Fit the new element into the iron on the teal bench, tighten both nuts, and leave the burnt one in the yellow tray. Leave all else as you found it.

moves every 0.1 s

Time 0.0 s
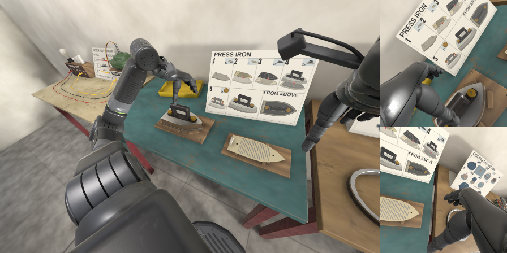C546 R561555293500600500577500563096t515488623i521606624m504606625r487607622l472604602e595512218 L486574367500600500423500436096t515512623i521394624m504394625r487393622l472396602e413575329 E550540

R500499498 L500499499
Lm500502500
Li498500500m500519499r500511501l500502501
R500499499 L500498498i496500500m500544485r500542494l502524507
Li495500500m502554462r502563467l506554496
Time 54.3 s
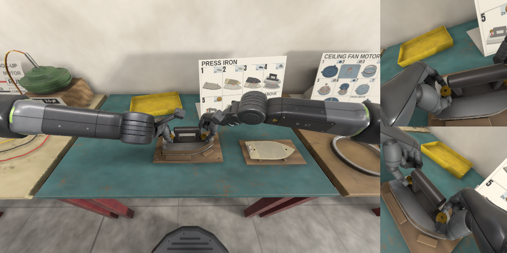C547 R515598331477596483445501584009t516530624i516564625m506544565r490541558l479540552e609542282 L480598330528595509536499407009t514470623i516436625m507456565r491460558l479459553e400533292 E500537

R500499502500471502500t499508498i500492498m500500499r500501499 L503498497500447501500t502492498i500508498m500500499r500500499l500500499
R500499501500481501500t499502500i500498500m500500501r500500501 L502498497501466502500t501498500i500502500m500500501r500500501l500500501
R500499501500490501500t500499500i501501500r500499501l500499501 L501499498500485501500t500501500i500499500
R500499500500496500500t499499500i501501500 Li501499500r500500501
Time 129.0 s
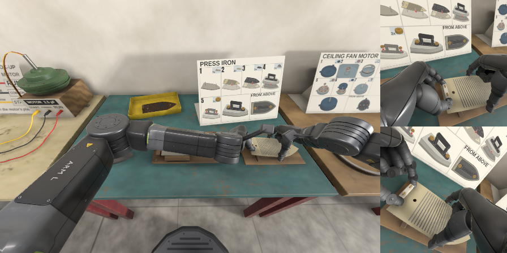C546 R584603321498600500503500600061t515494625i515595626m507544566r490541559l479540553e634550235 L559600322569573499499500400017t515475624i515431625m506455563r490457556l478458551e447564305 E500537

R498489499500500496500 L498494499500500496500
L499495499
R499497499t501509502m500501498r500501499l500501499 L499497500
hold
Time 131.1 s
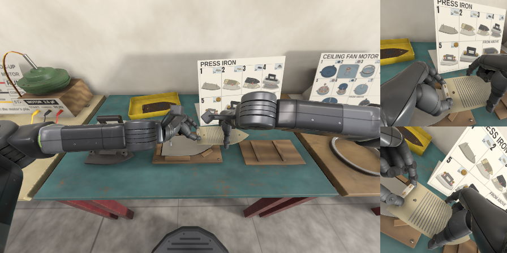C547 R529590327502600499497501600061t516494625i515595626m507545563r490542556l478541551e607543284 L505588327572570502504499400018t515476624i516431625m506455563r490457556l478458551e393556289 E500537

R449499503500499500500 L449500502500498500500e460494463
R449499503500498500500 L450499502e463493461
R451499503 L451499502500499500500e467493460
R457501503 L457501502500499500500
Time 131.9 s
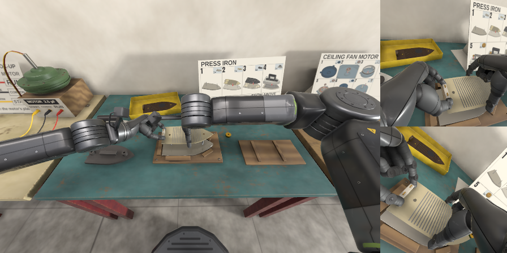C547 R499594330502600499494501600061t516494625i515595626m507545563r490542556l478541551e579544300 L474591329572569504507499400018t515476624i516431625m506455563r490457556l478458551e372554265 E500537

Rt499509501r500501499
L501501499
hold
hold
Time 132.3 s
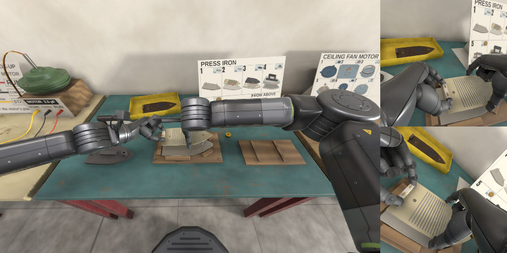C547 R498596331501600499494501600061t515494624i515595626m507545563r490543556l478541551e579545300 L474593329572570504507499400018t516476624i516431625m506455563r490457556l478458551e372554264 E500537

hold
hold
R502499499 L502498500
R502500498 L503498500
R502500498
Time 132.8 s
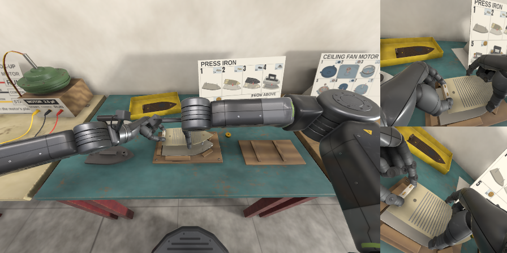C547 R499596331501600499494501600061t515494624i515595626m507545563r490543556l478541551e579545300 L474593329572570504507499400018t516476624i516431625m506455563r490457556l478458551e372554265 E500537

Rt501508502
L501499499
hold
hold
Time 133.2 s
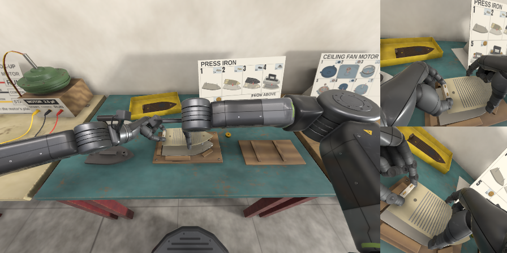C547 R499596330501600499494501600061t515494625i515595626m507545563r490543556l478541551e579545300 L474593329572570504507499400018t516476624i516431625m506455563r490457556l478458551e372555265 E500537

L501500499
R501501499501500499500 L500502499501499499500
R500502499 L500503499
R500502498501500499500 L500503499501500499500
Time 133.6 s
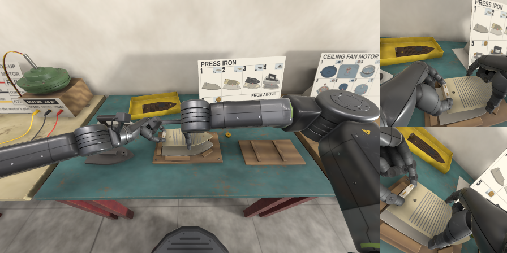C547 R499597330502600500495500600061t515494625i515595626m507545563r490543556l478541551e579545300 L474594329572569505507500400018t515476624i516431625m506455563r490457556l478458551e372555265 E500537

L501501499
hold
R501499499
L501499499
hold
R501500499 L501500499
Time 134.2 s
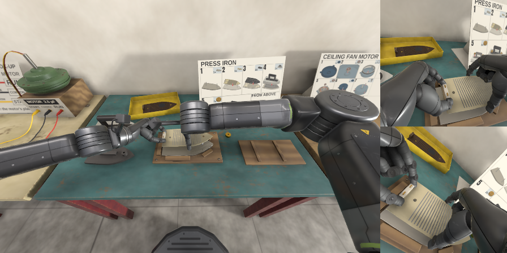C547 R499597330503600500495500600061t516494625i515595626m507545563r490543556l478541551e578545300 L474595329573569505507501400018t516476624i516431625m506455563r490457556l478458551e372556264 E500537

R501502499 L501502499
R501504499 L501503500
R500504499 L501504500
R500503499 L501503499
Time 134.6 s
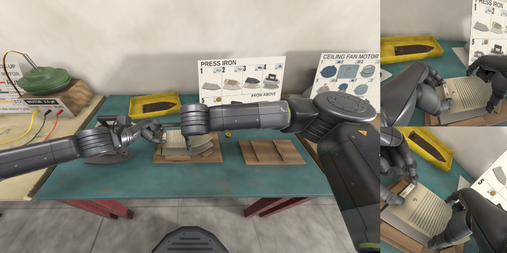C547 R499599330503600500495500600061t516494625i515595626m507545563r490543556l478541551e578546300 L474597329573569505507500400018t515476624i516431625m506455563r490457556l478458551e372557264 E500537

hold
hold
R501499499 L501499499
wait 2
R501503499500500501500 L501502500500499502500
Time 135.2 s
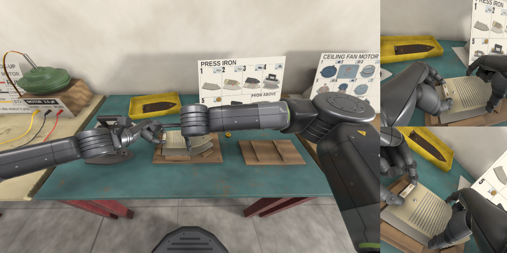C547 R499600330503600500495500600061t515494625i515595626m507545563r490543556l478541551e578547300 L474597329572569505507501400018t515476624i516431625m506455563r490457556l478458551e372557264 E500537

R501508499500500503500 L502505500500499503500
R502512499500500505500 L502508499500500504500
R502513499500500505500 L502508499499500505500
R502513499500500505500 L503507500500500505500
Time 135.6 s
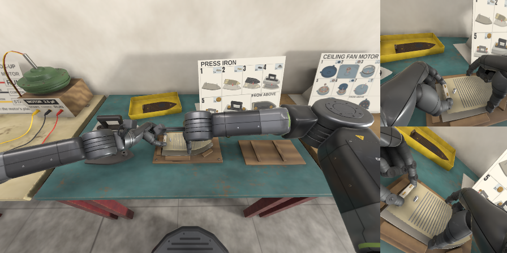C547 R499605330497600500495500600061t515494625i515595626m507545563r490543556l478541551e581550299 L474601329568573505507500400018t515476624i516431625m506455563r490457556l478458551e373558266 E500537

R502511499500500504500t499507501i500492501 L503506500500500505500t503491499i500508498
R501507499500500503500t500502500i500497500 L502505499
R501502499t500499500i500501500
Ri500501500
